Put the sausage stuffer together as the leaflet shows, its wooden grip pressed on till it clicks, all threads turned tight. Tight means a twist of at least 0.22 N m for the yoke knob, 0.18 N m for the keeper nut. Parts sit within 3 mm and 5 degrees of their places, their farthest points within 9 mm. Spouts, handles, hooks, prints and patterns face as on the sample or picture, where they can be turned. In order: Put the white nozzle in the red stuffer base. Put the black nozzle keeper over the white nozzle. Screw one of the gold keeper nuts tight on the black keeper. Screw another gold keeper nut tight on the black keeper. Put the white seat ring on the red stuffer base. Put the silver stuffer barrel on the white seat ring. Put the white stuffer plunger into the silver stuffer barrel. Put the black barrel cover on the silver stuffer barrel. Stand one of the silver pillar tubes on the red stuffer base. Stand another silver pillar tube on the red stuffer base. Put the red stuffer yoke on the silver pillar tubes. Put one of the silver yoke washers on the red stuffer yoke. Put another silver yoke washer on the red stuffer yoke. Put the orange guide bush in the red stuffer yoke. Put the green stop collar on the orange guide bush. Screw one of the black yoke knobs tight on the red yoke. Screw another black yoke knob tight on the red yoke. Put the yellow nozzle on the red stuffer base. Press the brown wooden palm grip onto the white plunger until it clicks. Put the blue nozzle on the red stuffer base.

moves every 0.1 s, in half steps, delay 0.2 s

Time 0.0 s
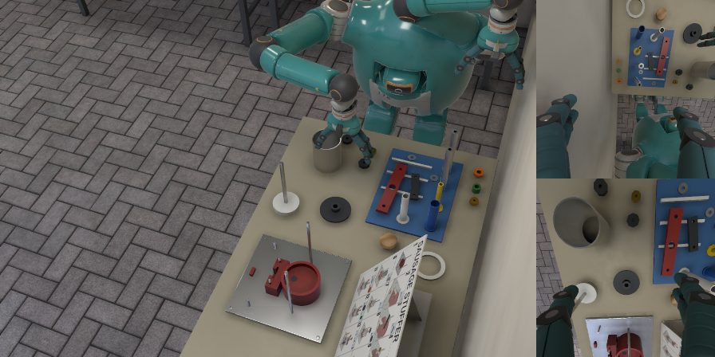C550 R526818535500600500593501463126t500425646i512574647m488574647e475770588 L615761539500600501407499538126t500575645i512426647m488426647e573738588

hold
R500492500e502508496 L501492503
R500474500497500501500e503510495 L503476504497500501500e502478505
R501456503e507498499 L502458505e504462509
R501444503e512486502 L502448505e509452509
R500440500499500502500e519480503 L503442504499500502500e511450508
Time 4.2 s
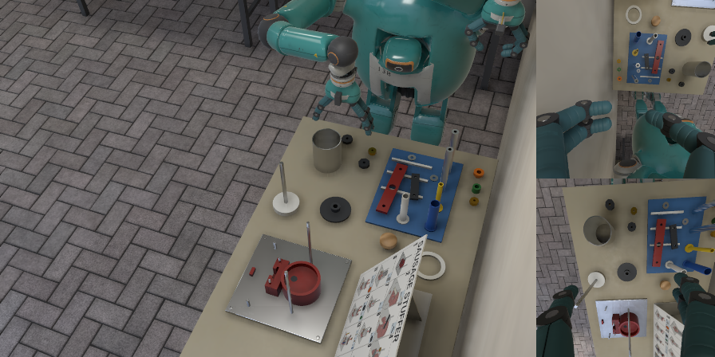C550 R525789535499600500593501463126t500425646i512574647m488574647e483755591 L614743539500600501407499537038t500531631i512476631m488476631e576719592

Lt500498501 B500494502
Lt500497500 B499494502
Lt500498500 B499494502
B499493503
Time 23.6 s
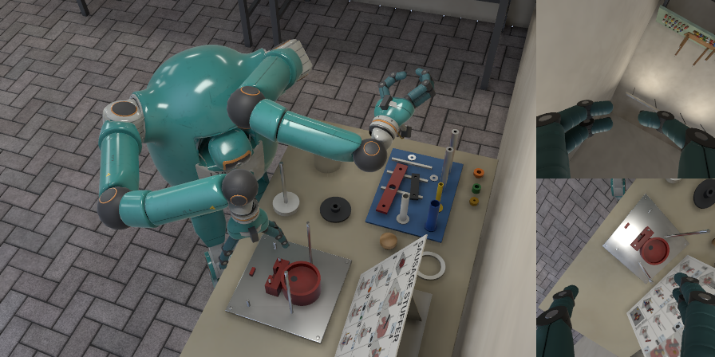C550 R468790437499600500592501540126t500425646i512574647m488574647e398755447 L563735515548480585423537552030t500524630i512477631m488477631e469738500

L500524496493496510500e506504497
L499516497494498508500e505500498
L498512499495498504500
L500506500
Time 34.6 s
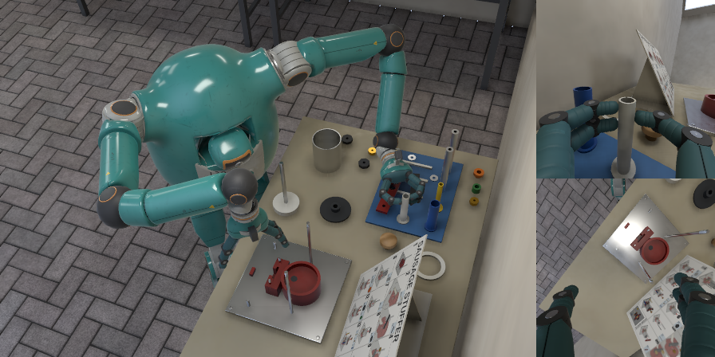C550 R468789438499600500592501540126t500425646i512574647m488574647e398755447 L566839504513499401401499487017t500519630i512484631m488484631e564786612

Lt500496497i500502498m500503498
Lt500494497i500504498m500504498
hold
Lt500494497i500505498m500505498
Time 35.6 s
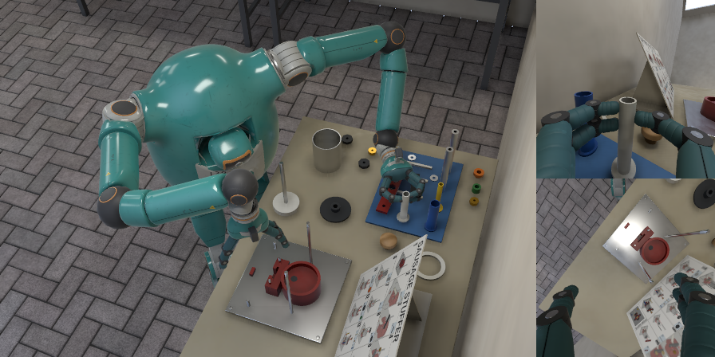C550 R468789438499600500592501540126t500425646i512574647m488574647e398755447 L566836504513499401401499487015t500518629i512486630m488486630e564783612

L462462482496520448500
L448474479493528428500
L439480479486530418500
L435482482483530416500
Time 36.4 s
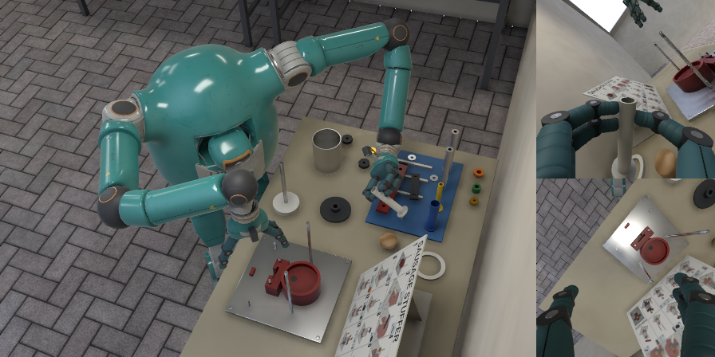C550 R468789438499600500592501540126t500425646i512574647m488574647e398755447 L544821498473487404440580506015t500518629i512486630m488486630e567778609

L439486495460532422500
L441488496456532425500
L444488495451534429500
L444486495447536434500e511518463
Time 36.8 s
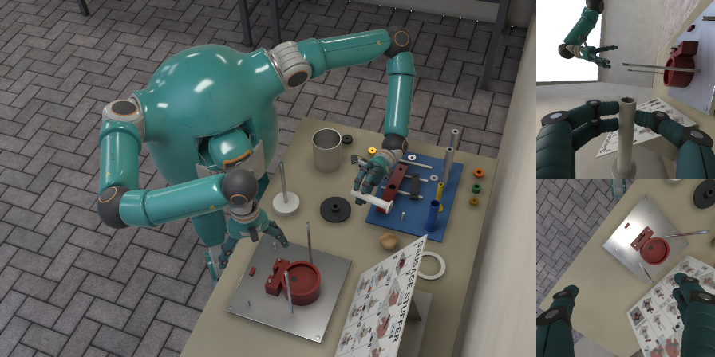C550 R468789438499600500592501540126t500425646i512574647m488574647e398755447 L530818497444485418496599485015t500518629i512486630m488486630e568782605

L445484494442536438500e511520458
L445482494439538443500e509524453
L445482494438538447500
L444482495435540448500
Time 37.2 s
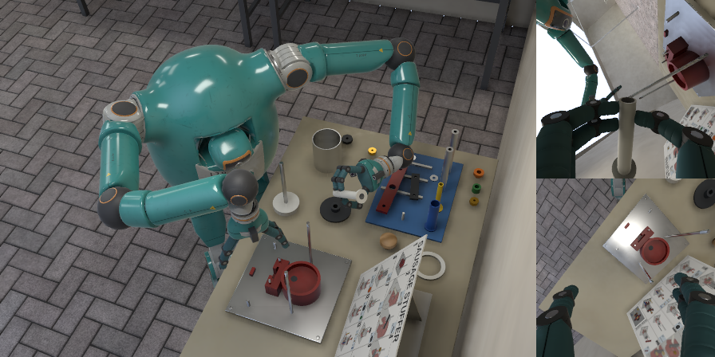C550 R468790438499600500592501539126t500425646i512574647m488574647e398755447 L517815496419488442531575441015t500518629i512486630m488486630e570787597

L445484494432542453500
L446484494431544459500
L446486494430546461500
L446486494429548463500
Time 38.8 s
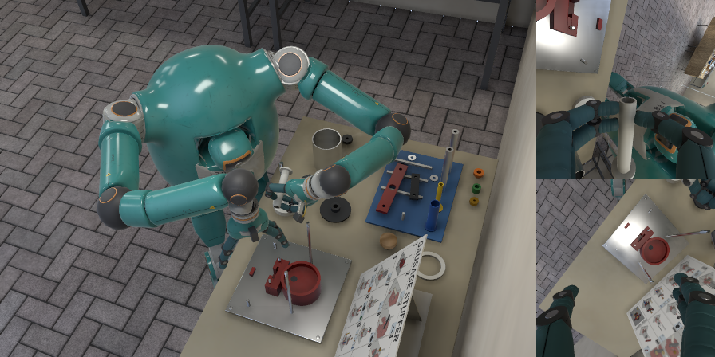C550 R468789438499600500592501540126t500425646i512574647m488574647e398755447 L479812490440573533427434515015t500518629i512486630m488486630e557794529

L462520464451574481500e452450436
L460526463453576482500e449456442
L458538460457578482500e447462445
L454550458462580482500e443470450
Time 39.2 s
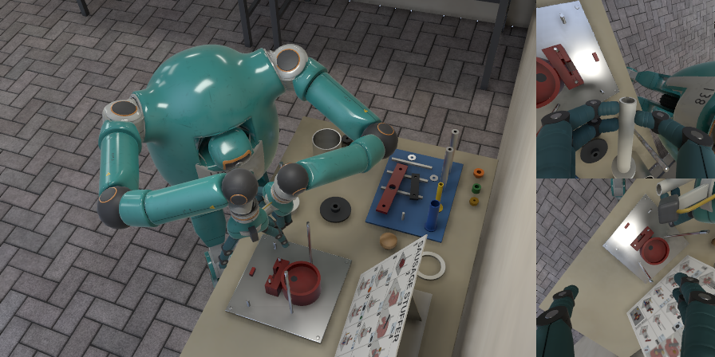C550 R468789438499600500592501540126t500425646i512574647m488574647e398755447 L471816483469592525445461574015t500518629i512486630m488486630e547787514

L454564458467580485500e440494459
L455578461473576488500e441516467
L460586468479566489500
L467582473484556492500
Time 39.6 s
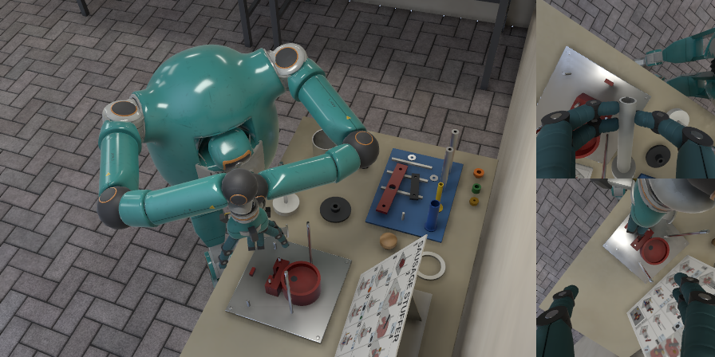C550 R468789438499600500592501540126t500425646i512574647m488574647e398755447 L461829473491599510497489599015t500518629i512486630m488486630e534781503

L476564481487542495500
L486544488492528498500
L496520495496514498500
L499506497
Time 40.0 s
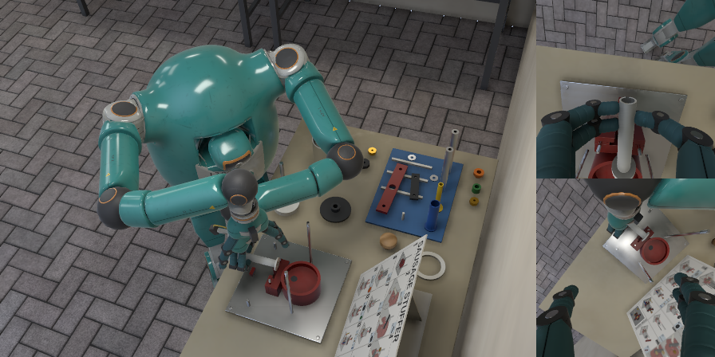C550 R468789437499600500592501540126t500425646i512574647m488574647e398755447 L455845468499600501534500594015t500518629i512486630m488486630e524787499

hold
hold
L499500502
L498500504498500499500
L497502505499502497500
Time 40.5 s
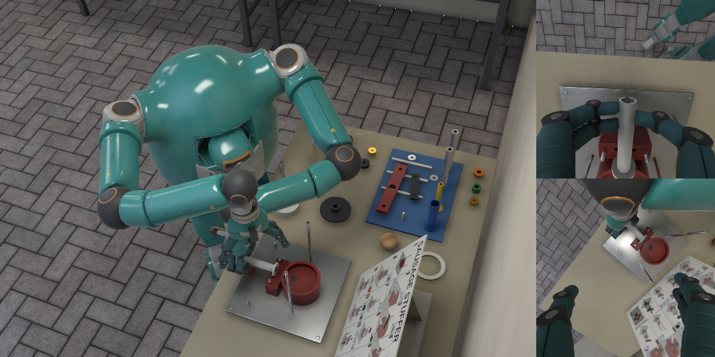C550 R468789438499600500592501540126t500425646i512574647m488574647e398755447 L454847467500600500538500593015t500518629i512486630m488486630e523788499

L498504504
L499510502
L500512500
L500510500
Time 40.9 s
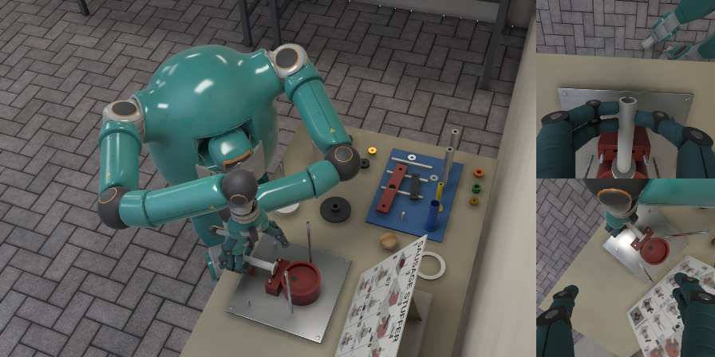C550 R468789438499600500592501540126t500425646i512574647m488574647e398755447 L454847468501600499538500592015t500518629i512486630m488486630e522788498

L500506500
hold
hold
hold
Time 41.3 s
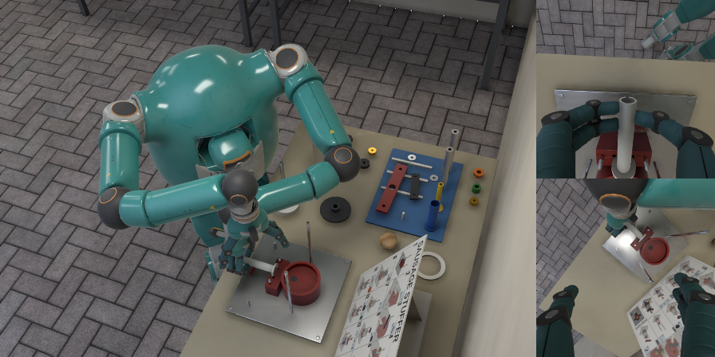C550 R468789438499600500592501540126t500425646i512574647m488574647e398755447 L454849468501600500538500592015t500518629i512486630m488486630e522789499

L501508498
L501516498498500499500
L500528500
L500536500t500495498m500505497
L500534500
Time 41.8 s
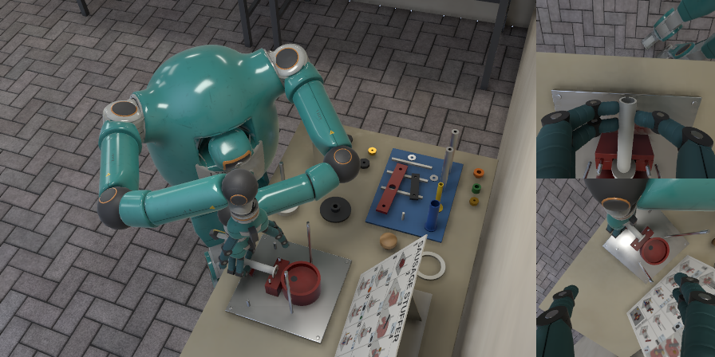C550 R468789438499600500592501540126t500425646i512574647m488574647e398755447 L454852468501600499538501592015t500518629i512486630m488486630e522790499

L500522500
L500510500
hold
hold
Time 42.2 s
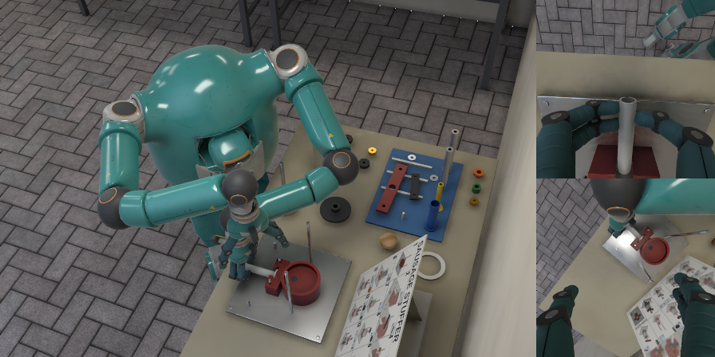C550 R468789438499600500592501540126t500425646i512574647m488574647e398755447 L454858468501600499538501592015t500518629i512486630m488486630e521793499

Lt500497499i500502499m500503499
Lt500500499i500501500m500501500
Lt500501500i500498500m500498500
L500496500t500503500i500497500m500497500
L500474500t500504500i500496500m500496500
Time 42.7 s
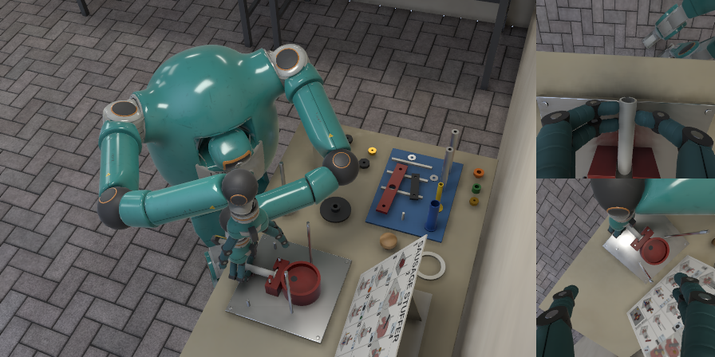C550 R468789438499600500592501540126t500425646i512574647m488574647e398755447 L454858468501600499538501592016t500519630i512486630m488486630e521793500

L500450500i500495500m500495500
L500444500t500501500
L500450500i500497500m500497500
L500470500
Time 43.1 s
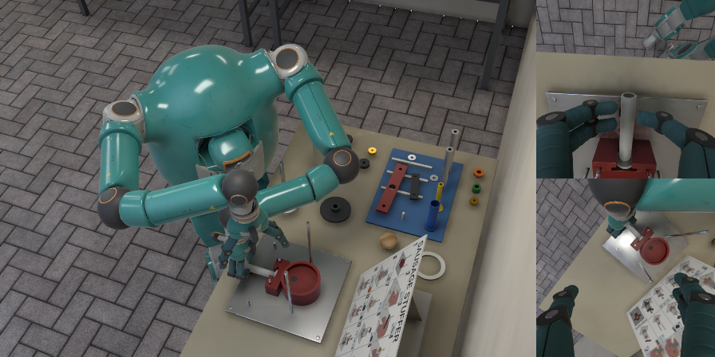C550 R468789438499600500592501540126t500425646i512574647m488574647e398755447 L454853468501600499538501592024t500523630i512482630m488482630e522790499

hold
hold
hold
Lm500499501
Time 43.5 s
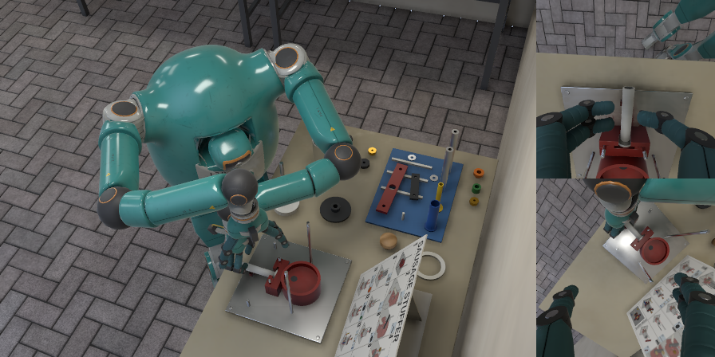C550 R468789438499600500592501540126t500425646i512574647m488574647e398755447 L454846468501600499538501592027t500523630i512479630m488479630e522786498

Lt500506506i500494506m500494506
Lt500521515i500478515m500478515
Lt500536516i500460516m500460516
Lt500540510i500456509m500456509
Lt500528502
Lt500518498i500486498m500486498
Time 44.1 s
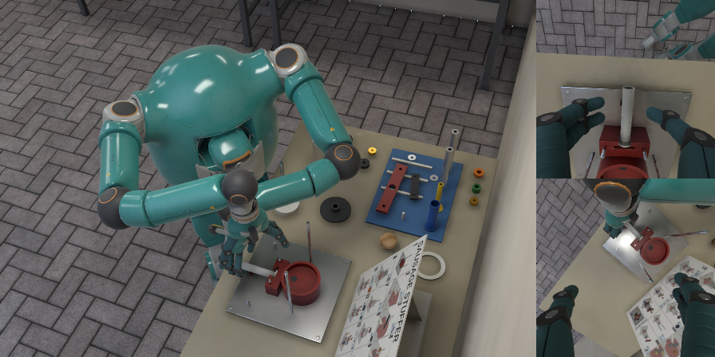C550 R468789438499600500592501540126t500425646i512574647m488574647e398755447 L454846468501600499538501592069t500543644i512457646m488457646e522786498

Lt500508498i500496499
hold
R500496500 L504496502500498500500t500496500i500504500m500503500
R500472500e499468506 L519476503500490500500t500488500i500512500m500512500
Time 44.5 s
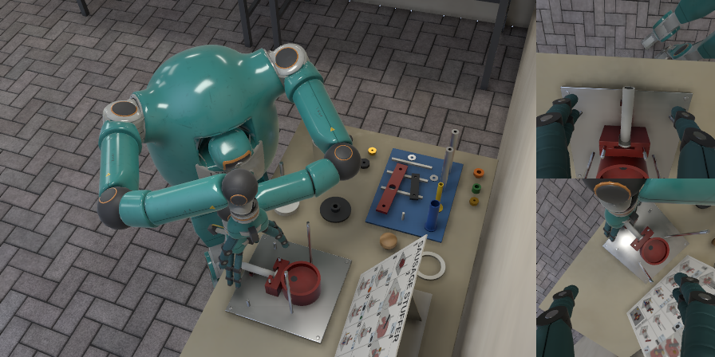C550 R468789438499600500592501540126t500425646i512574647m488574647e398755447 L454846468501600499538501592126t500574646i512427647m488427647e522786498

R500444500e499436515 L539452503500482500500i500511500
R501420503e500416525 L557432503500476500500t500491499i500510499m500510499
R501410503e506412532 L564422507502474501500t500493499i500510499m500510499
R500420500e508428531 L568418509502472501500t500494500i500511500m500511500
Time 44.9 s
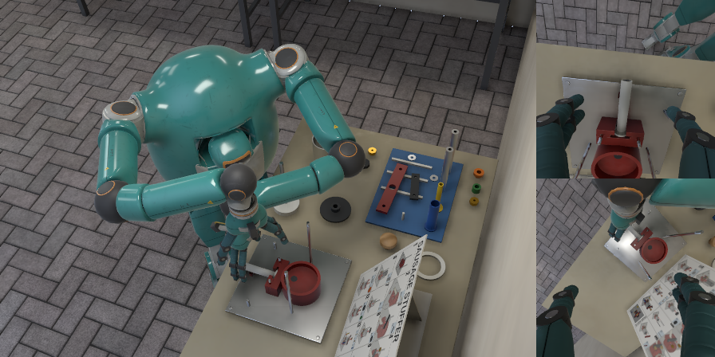C550 R468783437499600500592501539126t500425646i512574647m488574647e398748449 L458840468501600499532501595110t500564646i512437647m488437647e526784499

R500440500e509448525 L569416507500470500500t500494500i500512500m500512500
R500470500e504474514 L570418505500470500500t500494500i500512500m500512500e551438531
L571418506502470501500t500493500i500512500m500512500e548434537
R500498500 L575422512502470501500t500492500i500512500m500512500
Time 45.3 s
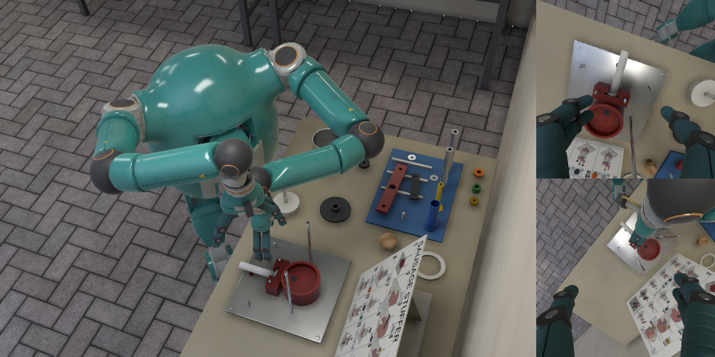C550 R468766438499600500592501539126t500425646i512574647m488574647e400732455 L473823470501600499511501599090t500557646i512450647m488449647e538774505

L580432520500468500500t500491500i500512500m500512500e550446556
L587448528500468500500t500491500i500512500m500512500e555446567
L592462535500468500500t500491500i500512500m500512500e557460577
L597480544503468499500t500490500i500512500m500512500
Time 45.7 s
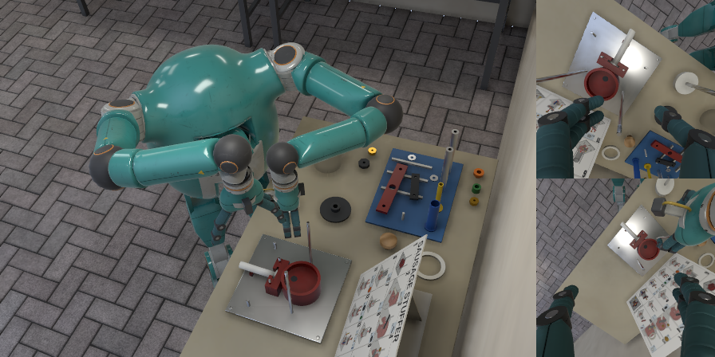C550 R468765438499600500592501539126t500425646i512574647m488574647e400731456 L490806472501600500487501599066t500547646i512464647m488464647e550761515

L597490548502470501500t500488500i500512500m500512500
L596498553500472500500t500488500i500505500m500505500
L596500553500470500500t500487500i500505500m500505500
L595500552502470501500t500487500
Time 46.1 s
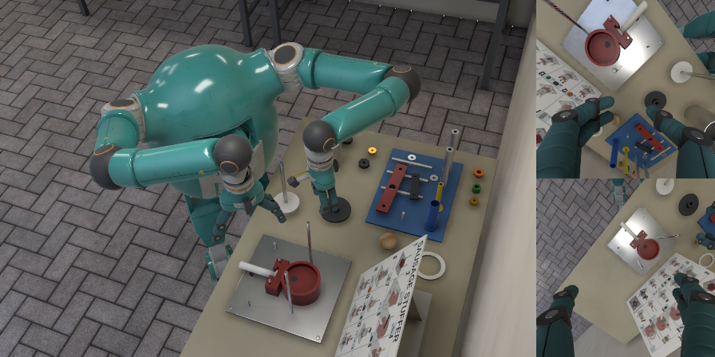C550 R468765438499600500592501539126t500425646i512574647m488574647e400731456 L511801481500600500464500593040t500535646i512478647m488478647e562756534

L595500552503472499500t500498499i500504499m500504499
L595502552501472498500t500497500i500501500m500501500
L594506554500470500500t500497499i500502499m500502499
L589518558500468500500t500492498i500504499m500504499
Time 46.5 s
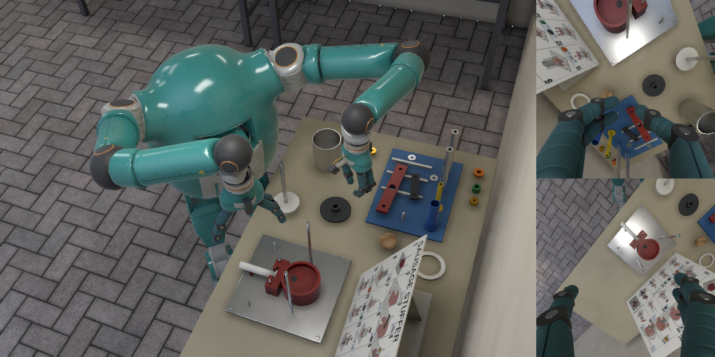C550 R468765438499600500592501539126t500425646i512574647m488574647e400731456 L532800492500600500444500583021t500521646i512483647m488483647e570755555

L584534560500468500500t500499500i500501500m500501500
L573552559500468500500t500497500i500502500m500502500
L562564558501468498500t500501501i500497501m500498501
L552574557501470498500
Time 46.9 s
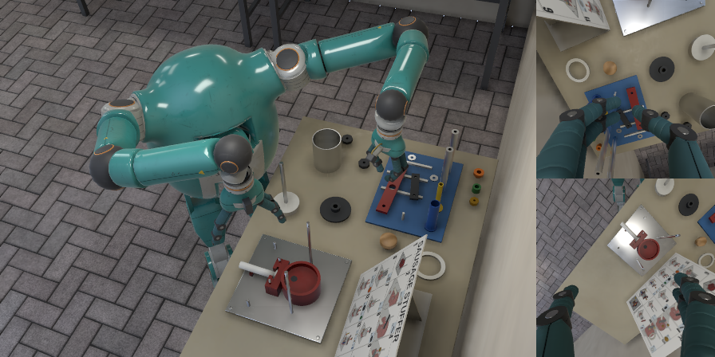C550 R468765438499600500592501539126t500425646i512574647m488574647e400731456 L552805505500600500426500568014t500517644i512486646m488486646e571752577

L544580557500470500500
L543584556500470500500
L543582556500472500500m500499500
L544582555500472500500
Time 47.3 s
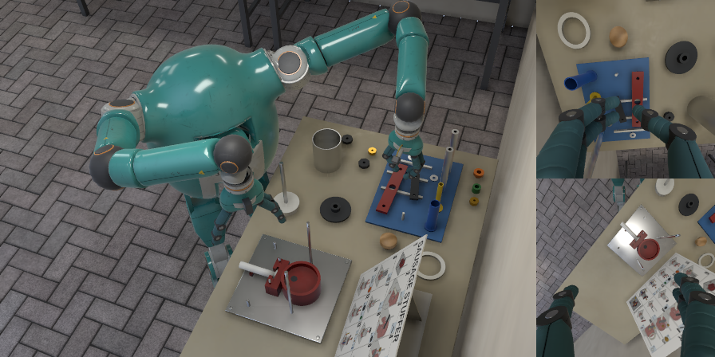C550 R468765438499600500592501539126t500425646i512574647m488574647e400731456 L564821517499600501412499548017t500518645i512484647m488484647e569750590

L544580555500472500500
L537568546500476500500
L528552537501480498500
L515528519
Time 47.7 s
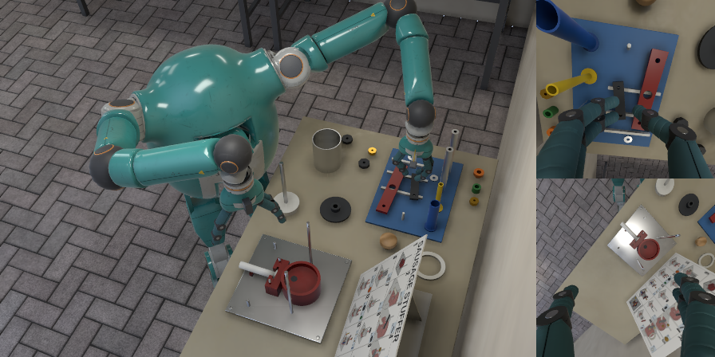C550 R468765438499600500592501539126t500425646i512574647m488574647e400731456 L573839529499600501404498528018t500518645i512483647m488483647e567749596

hold
L500500500
hold
L498504499
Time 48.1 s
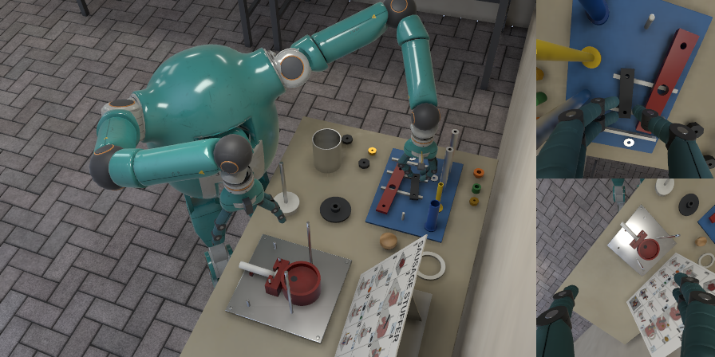C550 R468765438499600500592501539126t500425646i512574647m488574647e400731456 L577846534499600501402499520018t500518645i512483647m488483647e567749597

L497518496498500499500
L498532495
L498534495
L500532496
L501526498
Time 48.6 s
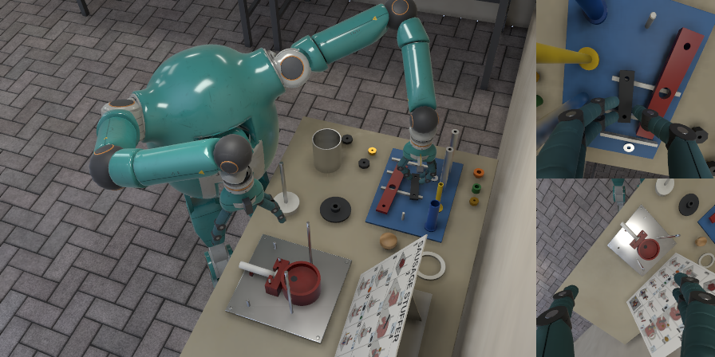C550 R468765438499600500592501539126t500425646i512574647m488574647e400731456 L577850533499600500402499520018t500518645i512483647m488483647e568751596

L500522500t500496500i500504500m500504500
L500512500t500495500i500505500m500505500
L498504499498502499500t500499500i500501500m500501500
Lt500495497i500504498m500503498
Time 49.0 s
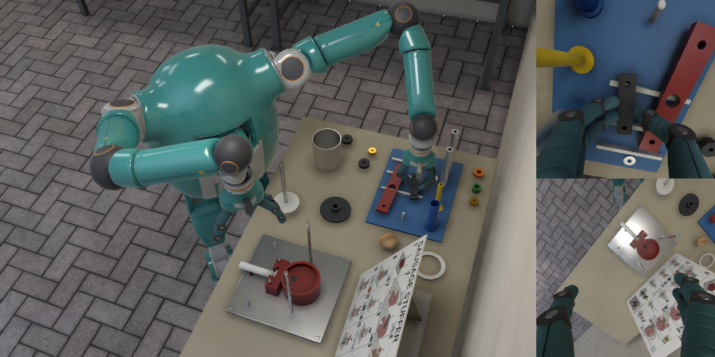C550 R468765438499600500592501539126t500425646i512574647m488574647e400731456 L577855532500600500402500520017t500517645i512484647m488484647e569754593

L500506500500500500500
L500504500t500495498
Li500503499
L498500499
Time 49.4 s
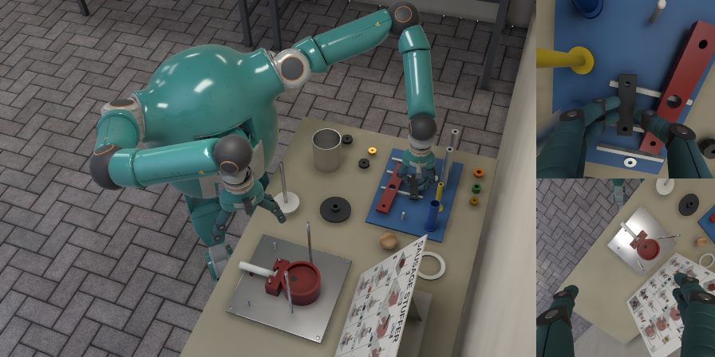C550 R468765438499600500592501539126t500425646i512574647m488574647e400731456 L577856532500600499402500520015t500517645i512485646m488485646e569754594

hold
L500500500
L500500500
L500500500i500503499m500503499
L499498502t500498500i500503499m500503500
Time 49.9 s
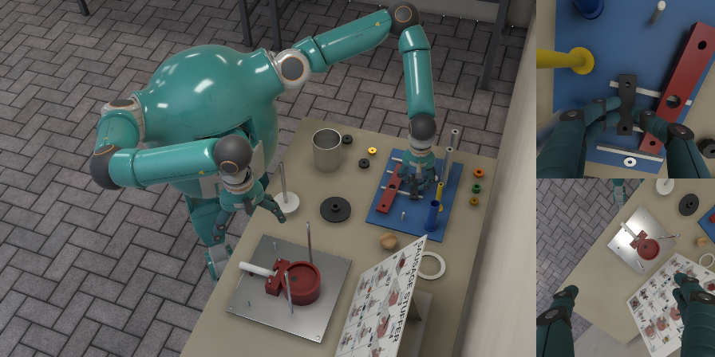C550 R468765438499600500592501539126t500425646i512574647m488574647e400731456 L577855532500600499402500520010t500513644i512486646m488486645e569754594

L499496502t500497499i500504499m500503500
L500496500t500496499m500503499
Lt500495498i500504499m500504499
hold
Lt500494497i500505498m500505498
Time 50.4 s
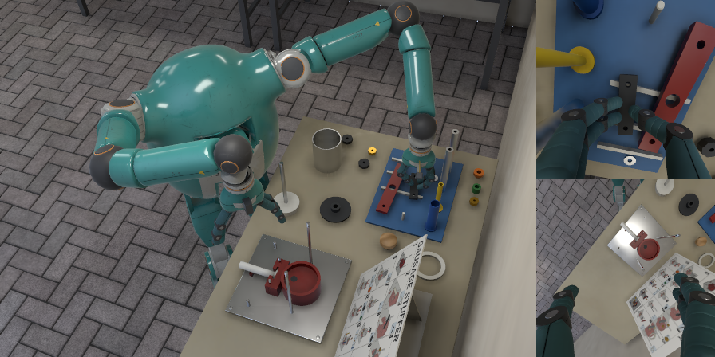C550 R468765438499600500592501539126t500425646i512574647m488574647e400731456 L577855532500600499402500520008t500512644i512488645m488488646e569754594

Lt500493497i500506498m500506498
R500496500 L500494500t500492496m500506497
R500474500e504478514 L498472499i500507497
R500450500e508458527 L493444496
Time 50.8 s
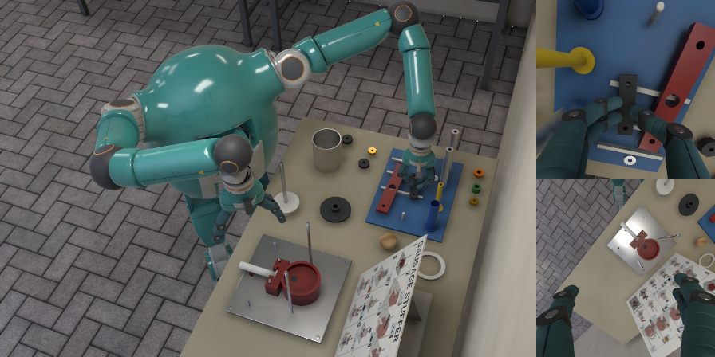C550 R468765438499600500592501539126t500425646i512574647m488574647e400731456 L577855532500600499402500520007t500512644i512488646m488488646e569754594

R499442502e513454532 L487418491
R499450502e514460530 L481402485502502501500
R500470500 L478394482
L475394483499504502500
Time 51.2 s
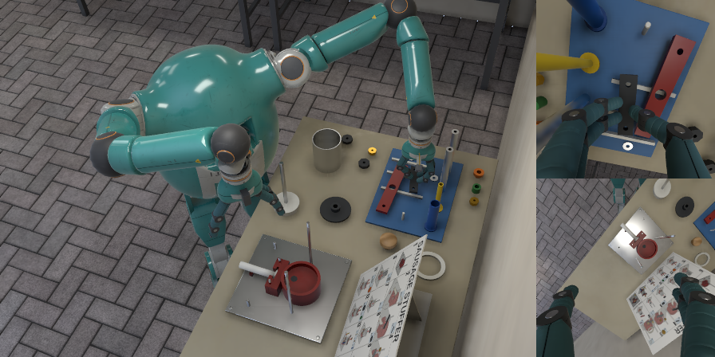C550 R468756438499600500592501539126t500425646i512574647m488574647e402724460 L576843531500600499402500520007t500513644i512488645m488488645e566749597

L475394483499504502500
L474396482
R500500500 L471398478502502501500
L463404472499504502500
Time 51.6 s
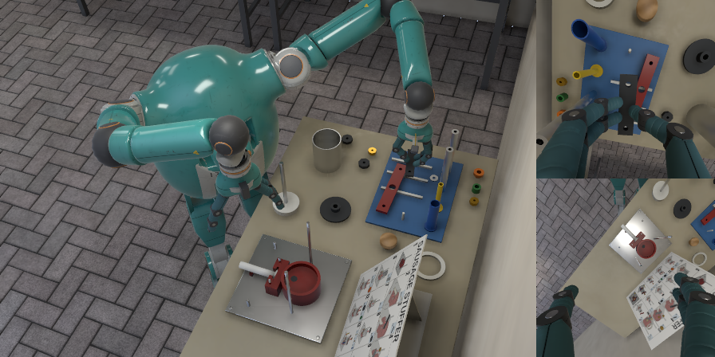C550 R468753438499600500592501539126t500425646i512574647m488574647e403721463 L570820528500600499403500523007t500513644i512488645m488488645e563743601

L446420460499504502500
L431440450502504501500
L421464440e534528423
L415484435500502500500
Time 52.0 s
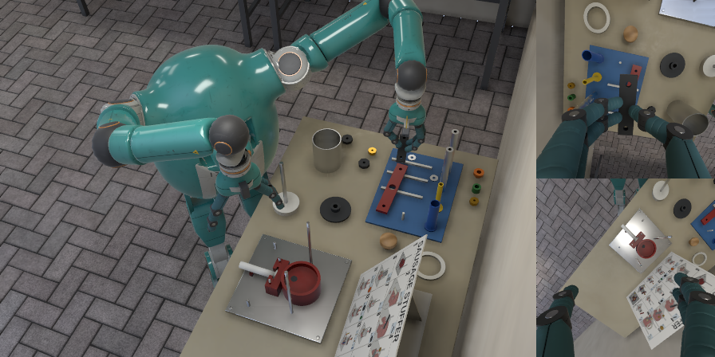C550 R468753438499600500592501539126t500425646i512574647m488574647e403721462 L562799522500600499403500525007t500513644i512488645m488488645e565744597

L411494433500504500500
L410502435
L412500436499502502500
L412500436499504502500
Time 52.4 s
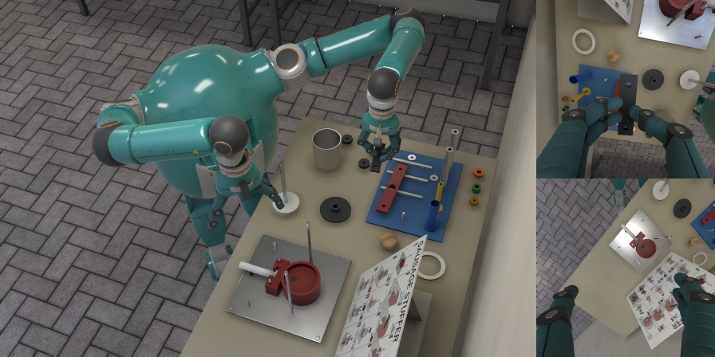C550 R468753438499600500592501539126t500425646i512574647m488574647e403721463 L543794509500600500404500527007t500513644i512488645m488488645e571750577

L411500437e481508386
L409500436500502500500e472500390
L410500435500502500500
L410500435499504502500
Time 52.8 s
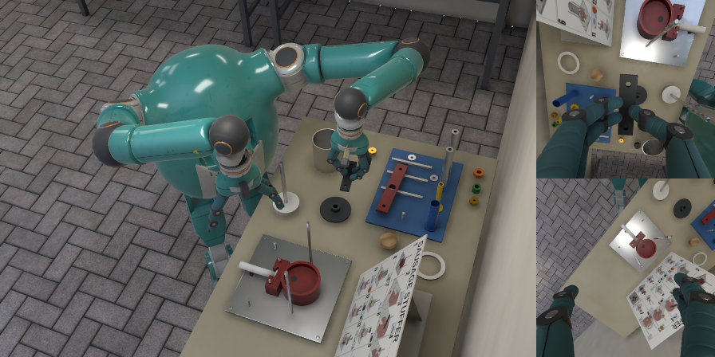C550 R468753438499600500592501539126t500425646i512574647m488574647e403721463 L523794495499600500404500530007t500513644i512488645m488488645e569754551

L412502436499504502500e448488409
L414506437e442476417
L417518438498502499500e441492424
L422538443500504500500e442514429
